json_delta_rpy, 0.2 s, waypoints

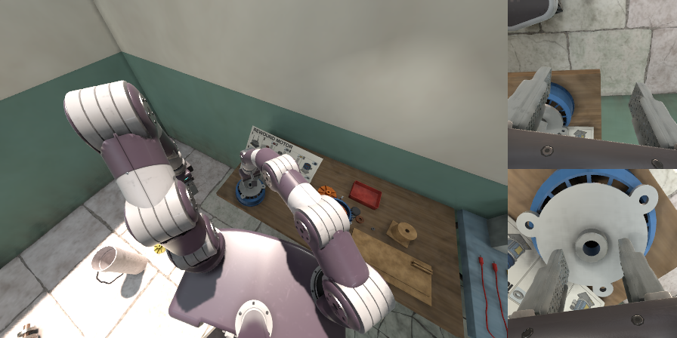R 450 167 124, 0 0 -100, -66 75 0, 52. L 269 379 297, 1 0 -100, 47 88 0, 80. Base. Camera 11 22 914, 55 15 -82, 27 -96 0

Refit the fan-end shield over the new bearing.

{"right": {"position": {"x": 0.4, "y": -0.7, "z": -10.5}}, "left": {"position": {"x": 0.1, "y": -0.1, "z": 0.0}}}
